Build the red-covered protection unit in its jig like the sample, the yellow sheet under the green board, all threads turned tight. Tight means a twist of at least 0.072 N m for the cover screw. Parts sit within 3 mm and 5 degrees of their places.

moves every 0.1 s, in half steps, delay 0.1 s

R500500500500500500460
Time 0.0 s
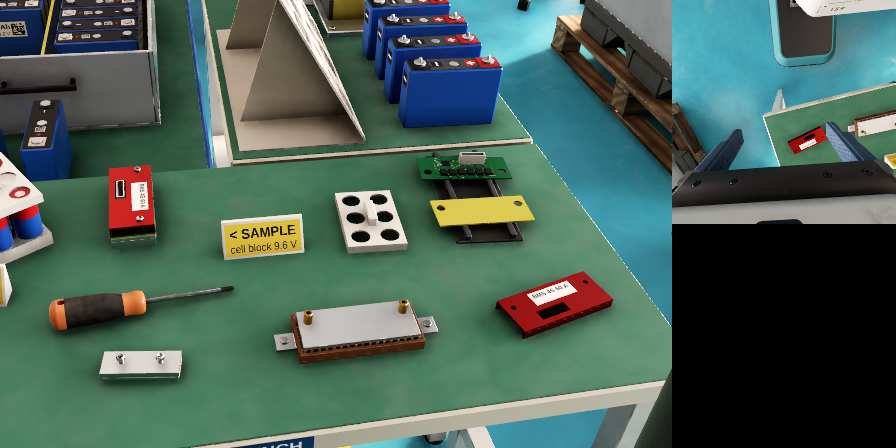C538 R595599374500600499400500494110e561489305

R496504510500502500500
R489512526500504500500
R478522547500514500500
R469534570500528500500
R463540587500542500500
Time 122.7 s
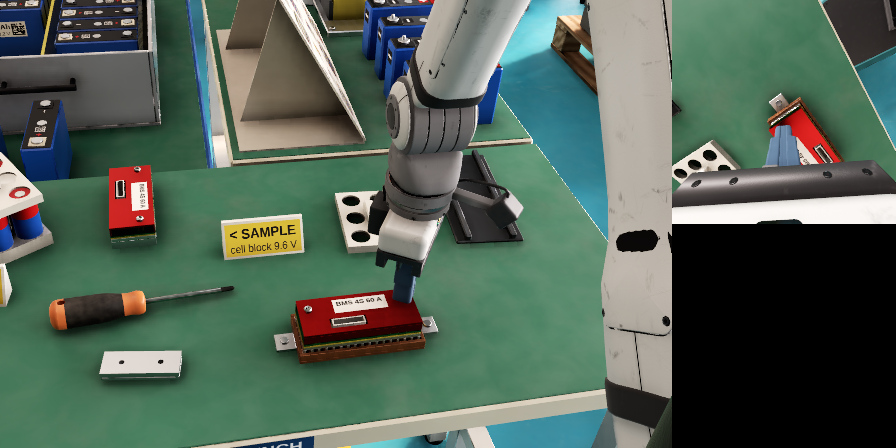C538 R529649405499600501458500409000e541511358

R501520498498624499500
R501522498499624502500
R501522498499626502500
R501522498497626501500
R499522497497626501500
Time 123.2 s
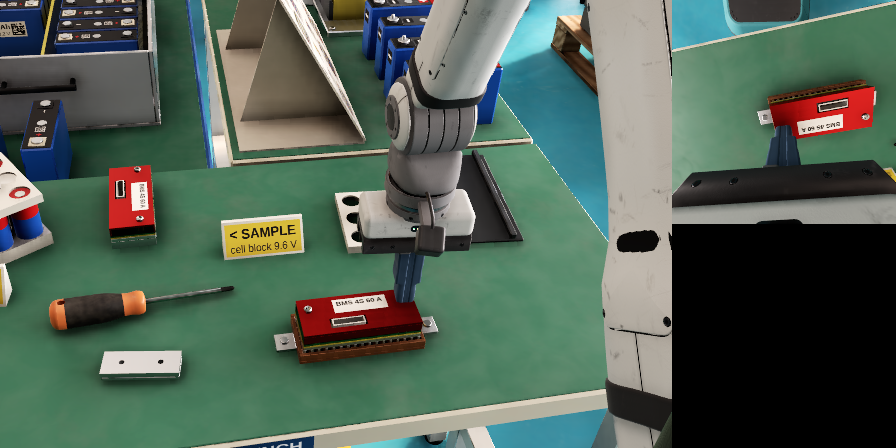C538 R530649405500600501400500498000e541511358

R499522497499626502500
R499522497499626502500
R499522497499624502500
R499522497497624501500
R499522497497626501500
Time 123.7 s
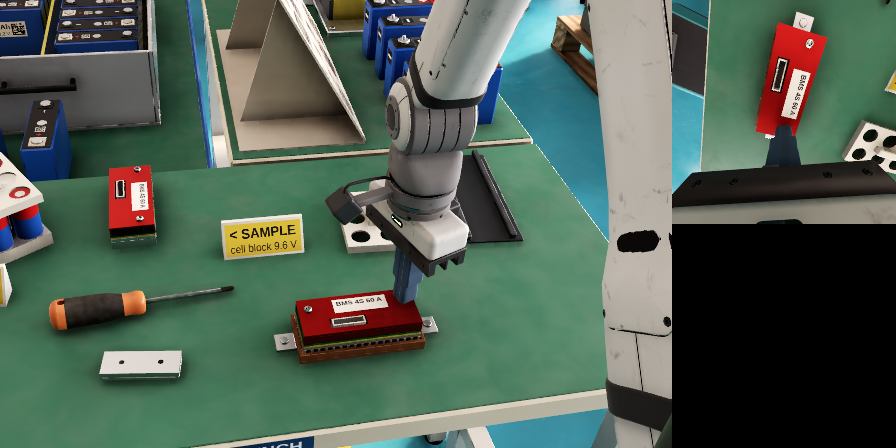C538 R530649405500600501455499589000e541511358

R499522497499626502500
R498522499499626502500
R498522499499626502500
R496522500499626502500
R496520500499618502500
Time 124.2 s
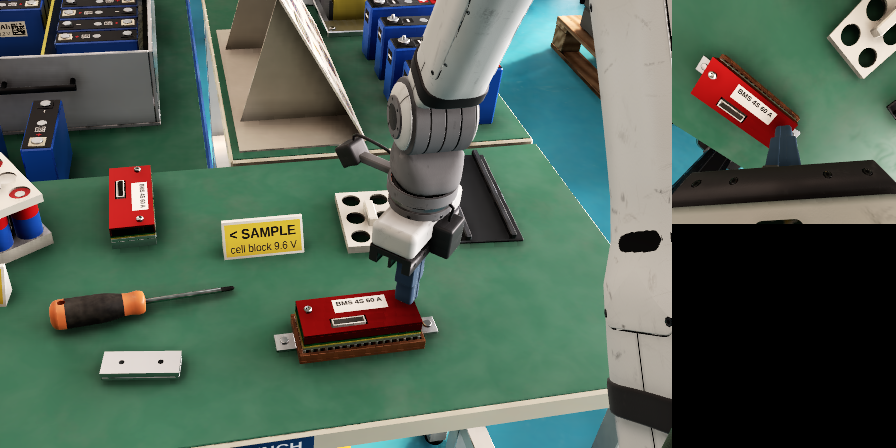C538 R530649404500600500561500580000e541511358

R496506500499576502500
R494492501500532500500
R494490501
hold
hold
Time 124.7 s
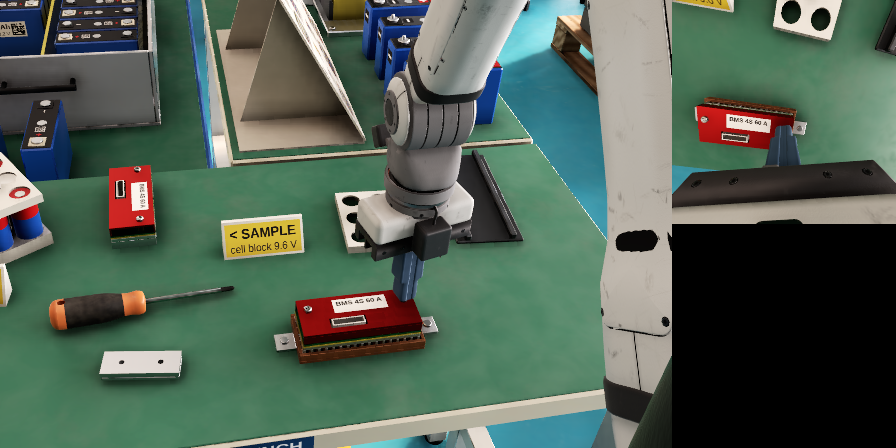C538 R530648404500600500589500545000e541510357

hold
R500482500500500500535
R500462500
R500438500
R501420498
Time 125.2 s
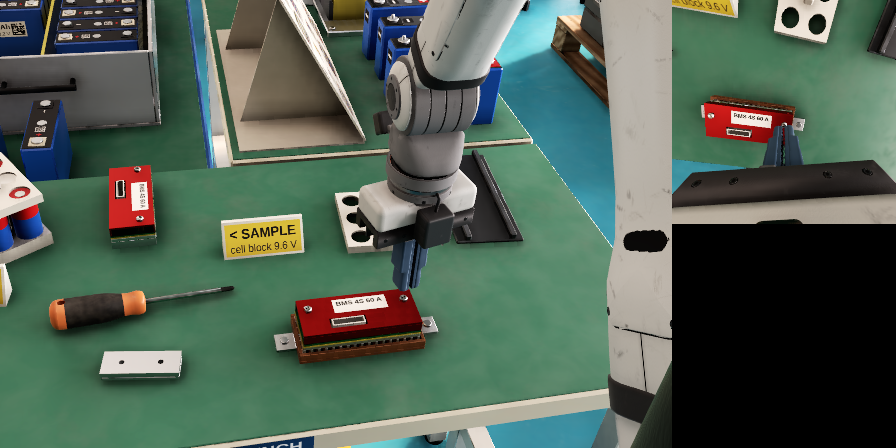C538 R530643404500600500589500545007e542508354

R502404492
R504402482
R509420463
R513444449
R513470449
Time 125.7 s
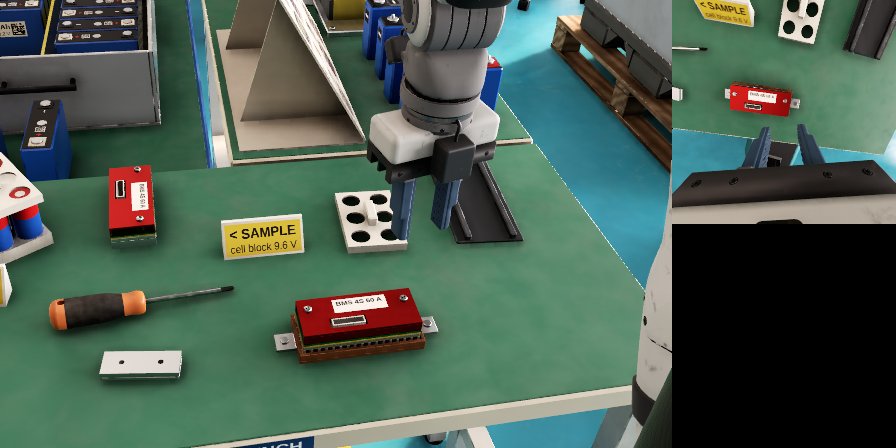C538 R531620399500600500589500545035e546497336

R510490461
R505500480
hold
hold
hold
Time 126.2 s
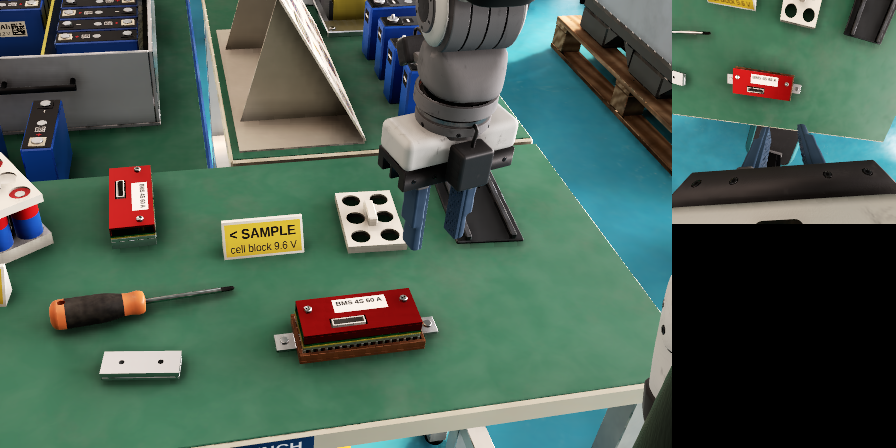C538 R533618392500600500589500545035e549493328

hold
hold
hold
hold
hold
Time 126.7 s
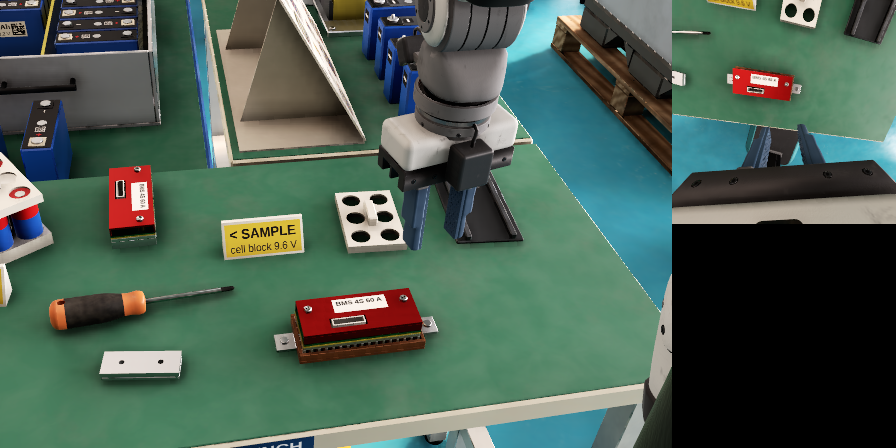C538 R533618392500600500589500545035e549494328

hold
hold
hold
hold
hold
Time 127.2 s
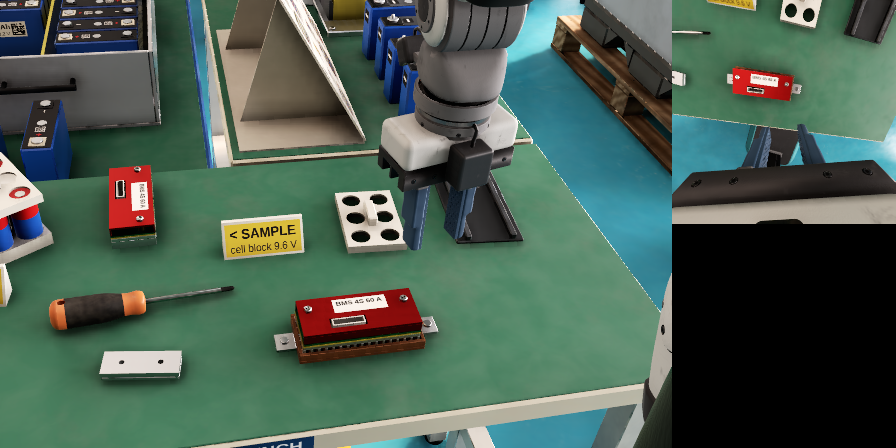C538 R533618392500600500589500545035e549494328

done
